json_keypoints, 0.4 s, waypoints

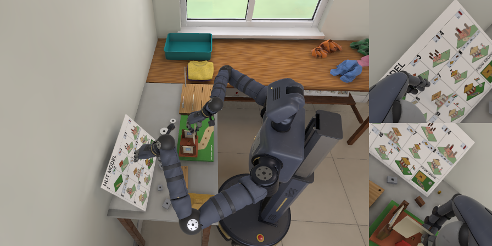R 446 -30 176, 0 0 -100, 97 26 0, 0, tips 15 40 124, 24 55 125, 6 54 126, -10 43 56, -22 42 51. L 574 243 243, 0 0 -100, -100 0 0, 96, tips 15 12 123, 21 -106 124, 4 -106 125, -13 -107 122, -28 -104 102. Base. Camera 201 717 1187, 24 -59 -77, -94 -33 -4
{"right": {"points": [446.6, -29.6, 296.3, 436.7, -32.4, 176.4, 456.0, -27.2, 176.3], "thumb": [15.0, 39.6, 124.5], "index": [23.7, 54.7, 125.2], "middle": [6.3, 54.1, 125.6], "ring": [-10.4, 43.0, 55.8], "little": [-22.0, 42.1, 50.8]}, "left": {"points": [574.2, 242.7, 363.1, 516.2, 242.6, 243.1, 632.2, 242.6, 243.0], "thumb": [15.1, 12.0, 123.1], "index": [21.1, -105.7, 124.2], "middle": [4.0, -106.2, 125.3], "ring": [-12.5, -106.9, 121.5], "little": [-28.1, -104.4, 102.2]}, "base": [0.0, 0.0, 0.000]}

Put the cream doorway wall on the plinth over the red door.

{"right": {"points": [437.8, -30.7, 290.4, 434.4, -33.6, 170.1, 453.5, -27.7, 171.1], "thumb": [16.0, 48.9, 121.6], "index": [22.7, 50.3, 123.6], "middle": [5.5, 49.1, 123.4], "ring": [-10.2, 42.4, 55.9], "little": [-21.5, 41.6, 51.1]}, "left": {"points": [574.0, 242.5, 363.2, 515.9, 242.5, 243.2, 631.9, 242.5, 243.2]}}
